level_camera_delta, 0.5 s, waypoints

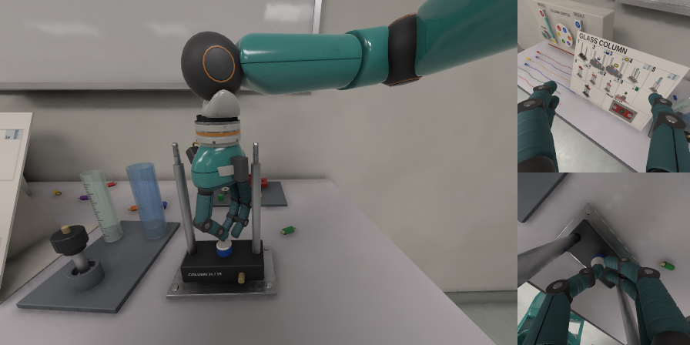R -54 196 245, 0 100 0, 61 0 79, 0, tips 0 -8 144, 12 8 146, -12 9 145. L -531 -44 77, -44 53 73, 86 1 51, 126, tips 0 75 145, 12 -74 147, -12 -74 147. Base. Head -41 21. Camera 1059, 0 36 93, 100 0 0

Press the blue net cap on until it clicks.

R500514500500500500505t500497502i500502501m500501501 B500500500 E501500
